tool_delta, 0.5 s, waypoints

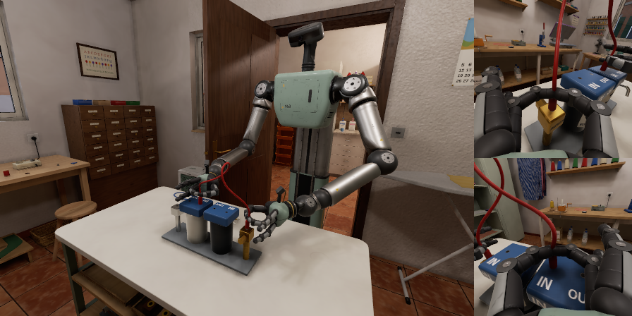R -127 316 699, -12 2 -99, -99 -5 12, 0, tips 0 -8 130, 23 77 145, 0 5 130, -23 78 145. L 37 356 613, -92 2 -38, -38 -5 92, 0, tips 0 9 129, 23 -89 140, 0 -3 129, -23 -78 145. Base. Camera 521, 0 25 97, 100 -2 0

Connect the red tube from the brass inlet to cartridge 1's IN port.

R475502500500499500500t500524477i500500500m500465463r500500500 L476498497500498500500t500475478i500500501m500534465r500499500 B500500500
